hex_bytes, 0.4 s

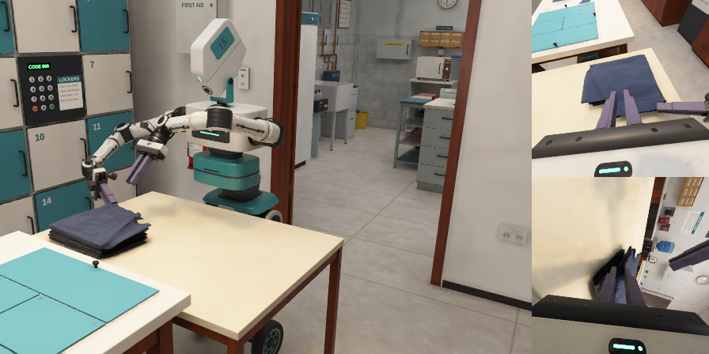R -580 668 1796, 59 34 -73, 22 -94 -27, 20. L -483 543 1719, -42 70 -58, -81 0 59, 16. Base. Camera 725, 1 29 96, 100 -3 0

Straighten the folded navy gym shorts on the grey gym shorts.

800800800800800800F4C800800800800800800DF5800800800
